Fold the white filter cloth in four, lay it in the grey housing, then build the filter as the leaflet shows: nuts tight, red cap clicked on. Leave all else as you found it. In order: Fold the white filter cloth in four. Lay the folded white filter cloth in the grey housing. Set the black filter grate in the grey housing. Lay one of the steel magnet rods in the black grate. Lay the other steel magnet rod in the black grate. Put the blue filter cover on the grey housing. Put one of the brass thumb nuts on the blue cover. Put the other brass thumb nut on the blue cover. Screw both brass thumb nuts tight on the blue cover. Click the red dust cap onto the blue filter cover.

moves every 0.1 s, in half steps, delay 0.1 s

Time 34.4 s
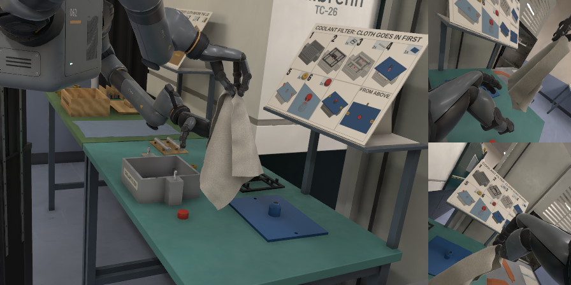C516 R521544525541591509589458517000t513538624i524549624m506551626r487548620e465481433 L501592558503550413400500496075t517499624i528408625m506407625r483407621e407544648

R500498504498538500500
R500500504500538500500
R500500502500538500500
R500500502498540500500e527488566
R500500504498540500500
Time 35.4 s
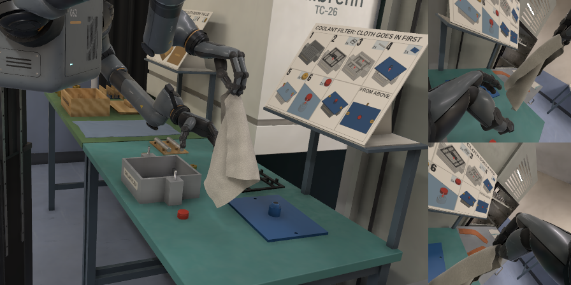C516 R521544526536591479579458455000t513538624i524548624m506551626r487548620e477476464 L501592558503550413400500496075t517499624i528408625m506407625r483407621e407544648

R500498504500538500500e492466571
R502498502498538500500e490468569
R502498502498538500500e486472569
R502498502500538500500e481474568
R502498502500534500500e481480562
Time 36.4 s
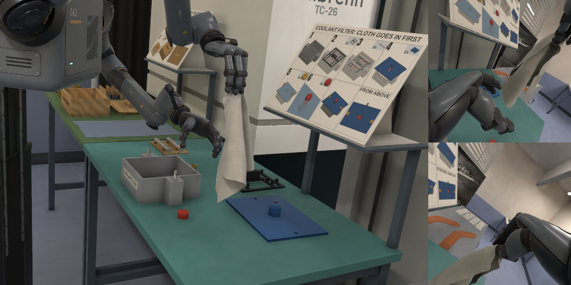C516 R521544526520591463544458421000t513538624i524549624m506551626r487548620e471465491 L501592558503550413400500496075t517499624i528408625m506407625r483407621e407544648

hold
hold
hold
hold
hold
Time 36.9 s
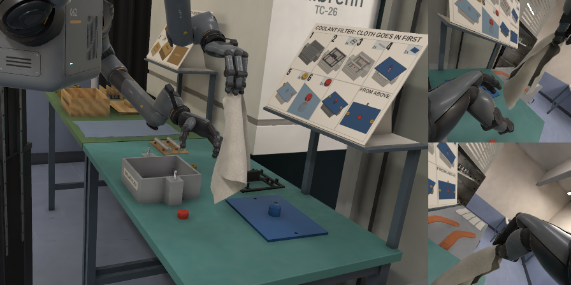C516 R521544526520591463544458421000t513538624i524549624m506551626r487548620e471465491 L501592558503550413400500496075t517499624i528408625m506407625r483407621e407544648

hold
hold
hold
hold
hold
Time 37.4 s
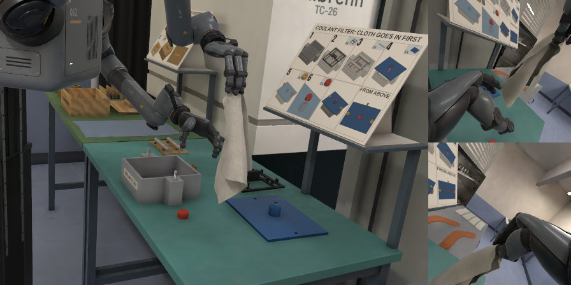C516 R521544526520591463545458421000t513538624i524549624m506551626r487548620e472465491 L501592558503550413400500496075t517499624i528408625m506407625r483407621e407544648

hold
hold
hold
hold
hold
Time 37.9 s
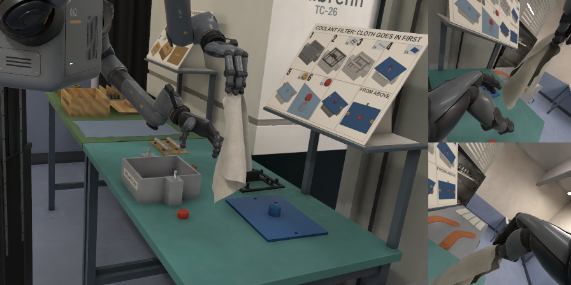C516 R521544526520591463545458421000t513538624i524549624m506551626r487548620e472465491 L501592558503550413400500496075t517499624i528408625m506407625r483407621e407544648

hold
hold
hold
hold
hold
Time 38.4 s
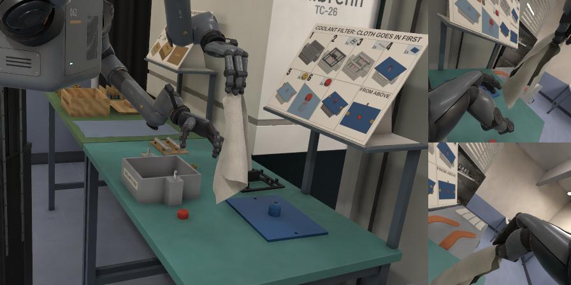C516 R521544526520591463545458421000t513538624i524549624m506551626r487548620e472465491 L501592558503550413400500496075t517499624i528408625m506407625r483407621e407544648

hold
hold
hold
hold
hold
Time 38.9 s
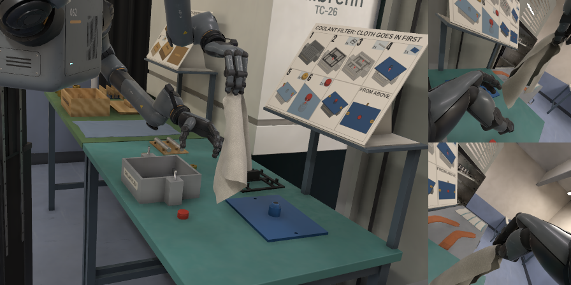C516 R521544526520591463545458421000t513538624i524549624m506551626r487548620e472465491 L501592558503550413400500496075t517499624i528408625m506407625r483407621e407544648

hold
hold
hold
hold
hold
hold
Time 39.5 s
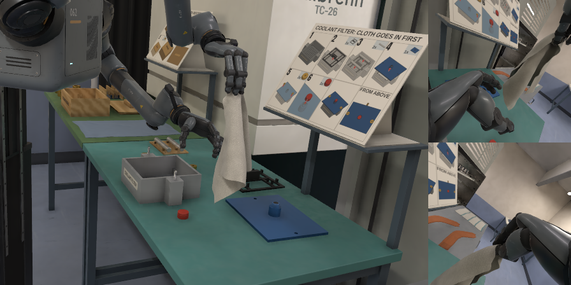C516 R521544526520591463545458421000t513538624i524549624m506551626r487548620e472465491 L501592558503550413400500496075t517499624i528408625m506407625r483407621e407544648

hold
hold
L507520485502490500500t500496500i500505500m500505500r500505500
L514544469504478500500
R500500498 L519560456506470502500t500499500i500501500m500501500
L522568450506466502500t500491500i500505500m500502500
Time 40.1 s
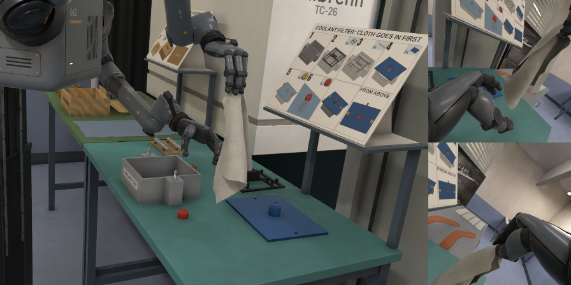C516 R521544526520591463545458421000t513538624i524549624m506551626r487548620e471465491 L503598554512551415401500486068t517496624i527412625m506411625r484411621e406549645

L522572448506464502500t500499500i500501500m500501500
L520570448506466502500t500494500i500504500m500503500e478584397
L517558457506470502500t500503500i500498500m500501500e482564407
L513542467504478502500
L509522483502488500500m500499500
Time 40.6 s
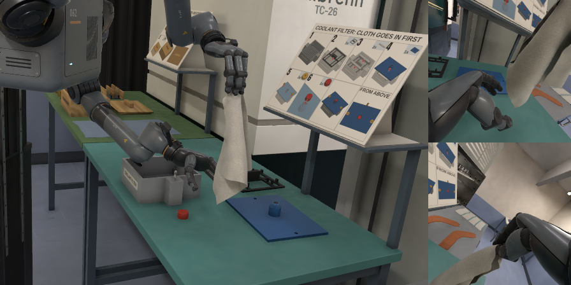C516 R521544526520591463545458421000t513538624i524548624m506551626r487548620e471465490 L510616541536556426410500456064t517493624i527413625m506413625r484412621e402573618

L504508496
hold
hold
hold
hold
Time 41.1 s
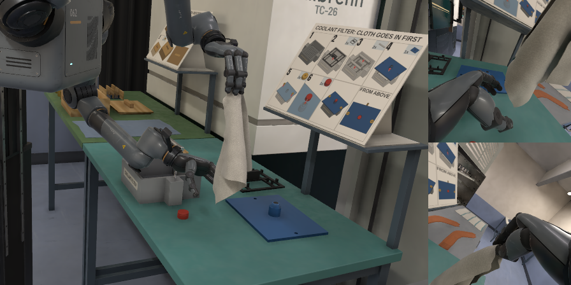C516 R521544526520591463544458421000t513538624i524549624m506551626r487548620e471465490 L510618540538556426411501455066t517494624i527412625m506412625r484412621e401574616

hold
L507502483i500501500m500501500r500501500
L515504467t500496500i500505500m500505500r500505500
L519506458
L519506458i500505500m500505500r500505500
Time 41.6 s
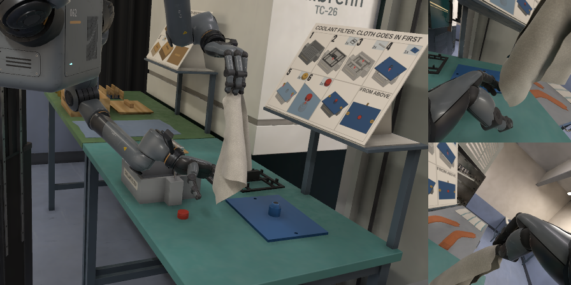C516 R521544526520591463545458421000t513538624i524548624m506551626r487548620e471465491 L513618535538556426411501455060t517492624i527416625m506416625r484415621e404576612

L519506462t500497500i500505500m500505500r500505500
L516504469t500497500i500505500m500505500r500505500e527510482
L507504481t500497500i500505500m500505500r500505500
L502500494t500496500i500505500m500505500r500505500
Li500505500m500505500r500505500
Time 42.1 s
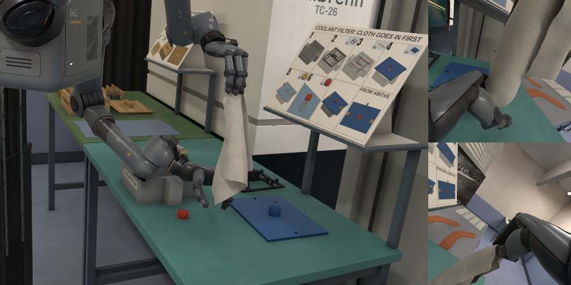C516 R521544526520591463545458421000t513538624i524548624m506551626r487548620e471465491 L516620528538556426411501455048t517488624i526423625m506423625r485423621e409579607

Lt500496500i500505500m500505500r500505500
L500500500t500496500i500505500m500505500r500505500
Lt500495500i500505500m500505500r500505500
Lt499495500i500505500m500505500r500505500
Lt499495500i500505500m500505500r500505500
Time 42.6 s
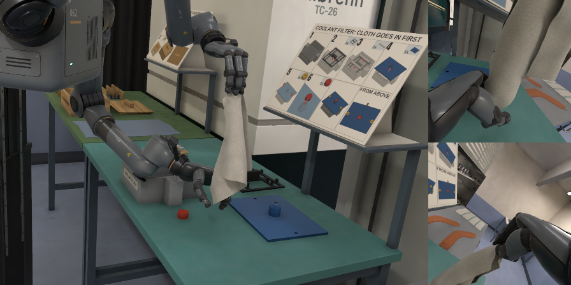C516 R521544526520591463545458421000t513538624i524548624m506551626r487548620e471465491 L516619528538556426411501455034t517481624i526431625m506431625r485431621e409579607

Lt500494500i500505500m500505500r500505500
Lt500494500i500505500m500505500r500505500
Lt500494500i500505500m500505500r500505500
Lt500494500i500505500m500505500r500505500
Lt500494500i499505500m500505500r500505500
